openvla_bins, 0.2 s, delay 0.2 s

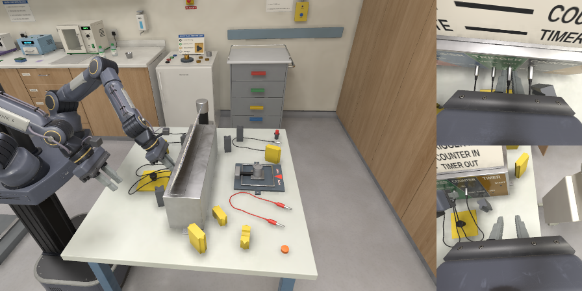R -332 122 815, 57 70 42, -10 57 -82, 25. L -184 89 1031, 57 71 42, -11 57 -82, 11. Base. Camera 1574, -4 -82 -57

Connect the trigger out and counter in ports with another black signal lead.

128 128 128 128 128 128 59 127 128 128 128 128 128 0 128 128 128
